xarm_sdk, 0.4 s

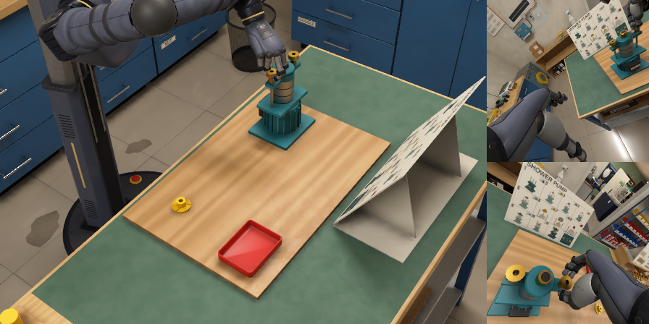R 547 -75 239, 0 1 -100, 78 -63 -1, 25, tips 16 27 124, 23 66 124, 6 67 124, -9 41 57, -22 40 52. L 392 329 331, 0 0 -100, -99 17 0, 96, tips 15 12 123, 21 -106 124, 4 -106 125, -13 -107 122, -28 -104 102. Base. Camera 908 -1399 1261, -23 68 -70, 96 29 -3
right.set_servo_cartesian([546.6, -75.1, 239.2, -179.6, -0.4, 51.1])
right.set_gripper_position(220)
right.move_thumb(15.7, 26.6, 123.9)
right.move_index(23.5, 65.8, 124.3)
right.move_middle(5.8, 67.2, 124.4)
right.move_ring(-9.2, 40.7, 56.8)
right.move_little(-22.0, 40.5, 52.2)
left.set_servo_cartesian([392.0, 328.9, 331.0, 179.8, 0.1, -99.8])
left.set_gripper_position(850)
left.move_thumb(15.1, 12.0, 123.1)
left.move_index(21.1, -105.7, 124.2)
left.move_middle(4.0, -106.2, 125.3)
left.move_ring(-12.5, -106.9, 121.5)
left.move_little(-28.1, -104.4, 102.2)
base.move(0.0, 0.0, 0.0)

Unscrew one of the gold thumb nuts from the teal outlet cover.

right.set_servo_cartesian([547.0, -75.6, 238.9, -180.1, 0.1, -0.7])
right.set_gripper_position(207)
right.move_thumb(16.7, 28.6, 122.9)
right.move_index(23.5, 64.9, 124.3)
right.move_middle(5.8, 67.1, 124.4)
right.move_ring(-9.2, 40.6, 56.7)
right.move_little(-21.2, 40.8, 52.0)
left.set_servo_cartesian([392.1, 328.3, 330.9, 179.8, 0.1, -99.8])
base.move(0.1, 0.0, 0.0)
